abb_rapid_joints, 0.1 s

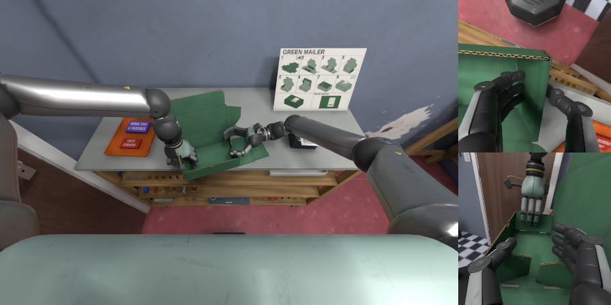R joints 59 31 -87 64 -35 66 107, 527 0 908, -28 96 -7, 93 29 22, 59, tips 0 -40 145, 23 37 147, 0 37 147, -23 38 147. L joints 97 39 -115 114 -68 -4 91, 454 187 871, 1 -1 -100, -31 95 -1, 30, tips 0 23 144, 23 -25 146, 0 -25 146, -23 -24 146. Torso joints 752. Base. Head 0 57. Camera 123 -1 1465, 54 0 -84, 0 -100 0
T_ROB_R: MoveAbsJ [59.3,30.6,-87.0,63.5,-35.3,65.6,106.6], vmax, fine, tool0;
T_ROB_R: g_MoveTo 59.3;
T_ROB_R: Set_thumb [0.0,-39.6,145.2];
T_ROB_R: Set_index [23.0,37.4,146.7];
T_ROB_R: Set_middle [0.0,37.4,146.7];
T_ROB_R: Set_ring [-23.0,37.6,146.8];
T_ROB_L: MoveAbsJ [96.8,39.3,-115.5,114.4,-68.0,-4.1,91.1], vmax, fine, tool0;
T_ROB_L: g_MoveTo 30.3;
T_ROB_L: Set_thumb [0.0,23.2,143.7];
T_ROB_L: Set_index [23.0,-24.7,146.1];
T_ROB_L: Set_middle [0.0,-24.7,146.2];
T_ROB_L: Set_ring [-23.0,-24.5,145.7];
Set_torso [751.8];
Set_base [0.0,0.0,0.0];
Set_head [0.0,56.9];

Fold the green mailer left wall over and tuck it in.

T_ROB_R: MoveAbsJ [58.5,30.1,-87.5,62.4,-34.9,66.2,106.1], vmax, fine, tool0;
T_ROB_R: g_MoveTo 63.4;
T_ROB_R: Set_thumb [0.0,-43.0,144.9];
T_ROB_R: Set_index [23.0,37.8,146.7];
T_ROB_R: Set_middle [0.0,37.0,147.0];
T_ROB_R: Set_ring [-23.0,36.4,147.0];
T_ROB_L: MoveAbsJ [96.5,37.2,-116.0,113.0,-69.7,-3.9,92.0], vmax, fine, tool0;
T_ROB_L: g_MoveTo 26.5;
T_ROB_L: Set_thumb [0.0,21.8,143.7];
T_ROB_L: Set_index [23.0,-22.8,146.1];
T_ROB_L: Set_middle [0.0,-22.9,146.2];
T_ROB_L: Set_ring [-23.0,-22.6,145.8];
